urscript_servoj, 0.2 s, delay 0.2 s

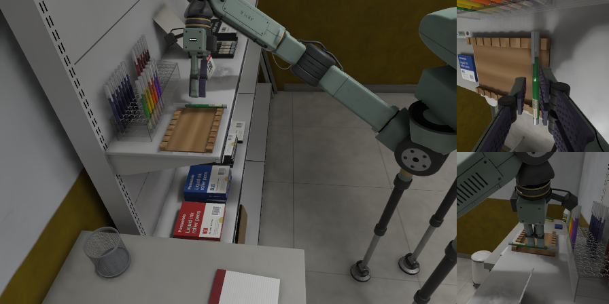R joints 53 110 -57 43 -67 115 28, 778 -204 284, 19 48 -86, -27 -82 -51, 17. Torso joints 589. Base. Camera 786 532 728, -8 -73 -68, -98 17 -7
servoj([0.9282, 1.9283, -0.9863, 0.7430, -1.1719, 2.0048, 0.4970])
rq_move(220)
set_torso([0.589])
set_base([0.000, 0.000, 0.0000])

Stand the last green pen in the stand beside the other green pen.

servoj([0.9242, 1.9596, -1.0933, 0.6734, -1.0627, 2.0115, 0.4365])
